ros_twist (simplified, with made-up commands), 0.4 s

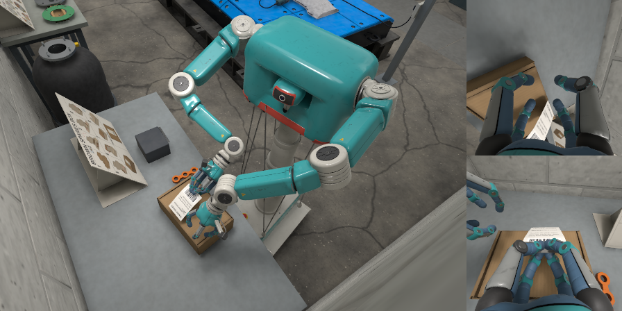R 537 -54 1014, 87 -10 -48, -42 -66 -62, 0, tips 0 -7 122, 7 0 123, 0 6 123, -7 0 123. L 626 59 1015, 41 -18 -89, 87 38 32, 46, tips 0 30 123, 30 0 123, 0 -30 123, -30 0 123. Base. Camera 874 370 1953, -47 -37 -80, -66 75 5

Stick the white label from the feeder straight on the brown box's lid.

right_twist: {linear: {x: -0.040, y: 0.004, z: -0.077}, angular: {x: 0.00, y: 0.00, z: 0.00}}
right_gripper: {position: 0.000}
right_thumb: {thumb_x: 0.000, thumb_y: 0.000, thumb_z: 0.000}
right_index: {index_x: 0.000, index_y: 0.000, index_z: 0.000}
right_middle: {middle_x: 0.000, middle_y: 0.000, middle_z: 0.000}
right_ring: {ring_x: 0.000, ring_y: 0.000, ring_z: 0.000}
left_twist: {linear: {x: -0.015, y: -0.081, z: -0.028}, angular: {x: -0.03, y: -0.02, z: -0.04}}
left_gripper: {position: 0.046}
left_thumb: {thumb_x: 0.000, thumb_y: 0.000, thumb_z: 0.000}
left_index: {index_x: 0.000, index_y: 0.000, index_z: 0.000}
left_middle: {middle_x: 0.000, middle_y: 0.000, middle_z: 0.000}
left_ring: {ring_x: 0.000, ring_y: 0.000, ring_z: 0.000}
cmd_vel: {linear: {x: 0.000, y: 0.000}, angular: {z: 0.000}}
